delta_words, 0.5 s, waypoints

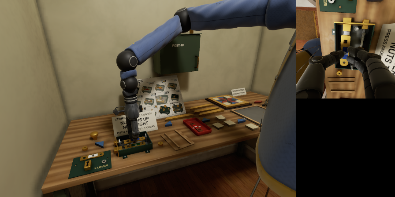R -88 413 618, 1 100 -5, -28 5 96, 6, tips 0 -15 175, 15 14 177, -15 14 177. Base. Camera 484, -2 34 94, 100 5 0

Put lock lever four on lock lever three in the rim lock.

R right 1 down 4 tipaway 0 close 6t500529483i500477489m500477488 B500500500
